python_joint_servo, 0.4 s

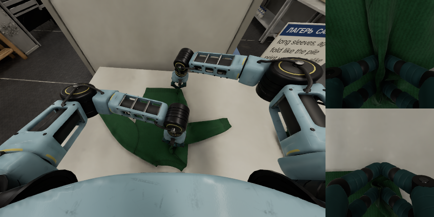R joints 91 23 -103 80 -106 69 -23, 599 -93 54, 34 -3 -94, -8 -100 0, 0, tips 19 -3 131, 19 6 132, -19 8 132, -19 -8 132. L joints 72 10 -94 117 -109 90 1, 269 -51 25, -1 -5 -100, -28 -96 5, 0, tips 18 10 129, 19 -6 127, -19 -9 129, -19 8 128. Torso joints 641. Base. Head 0 57. Camera 124 0 527, 54 0 -84, 0 -100 0
right.servo_j([1.586, 0.399, -1.800, 1.388, -1.844, 1.199, -0.408])
right.gripper.move(0.000)
right.move_thumb(0.019, -0.003, 0.131)
right.move_index(0.019, 0.006, 0.132)
right.move_middle(-0.019, 0.008, 0.132)
right.move_ring(-0.019, -0.008, 0.132)
left.servo_j([1.264, 0.180, -1.632, 2.047, -1.903, 1.562, 0.011])
left.gripper.move(0.000)
left.move_thumb(0.018, 0.010, 0.129)
left.move_index(0.019, -0.006, 0.127)
left.move_middle(-0.019, -0.009, 0.129)
left.move_ring(-0.019, 0.008, 0.128)
torso.move(0.641)
base.move(0.000, 0.000, 0.000)
head.move(0.000, 1.000)

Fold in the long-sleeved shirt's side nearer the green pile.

right.move_thumb(0.019, 0.022, 0.115)
right.move_index(0.019, -0.031, 0.104)
right.move_middle(-0.019, -0.031, 0.103)
right.move_ring(-0.019, 0.030, 0.103)
left.servo_j([1.295, 0.095, -1.595, 2.006, -1.845, 1.637, 0.076])
left.move_thumb(0.018, -0.010, 0.118)
left.move_index(0.019, 0.020, 0.110)
left.move_middle(-0.019, 0.021, 0.110)
left.move_ring(-0.019, -0.021, 0.109)
